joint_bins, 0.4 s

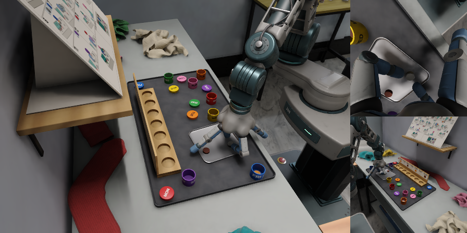R joints 72 -107 27 110 2 41 -57, 430 52 6, 5 0 -100, 0 100 0, 31, tips 0 -25 128, 124 0 138, 0 25 128, -124 0 138. Torso joints 524. Base. Camera 746 526 650, -20 -70 -69, -96 28 -1

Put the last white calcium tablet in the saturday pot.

128 128 129 128 128 127 128 50 128 128 128 128 128 128 128 128 128 128 128 128 128 128 128 128
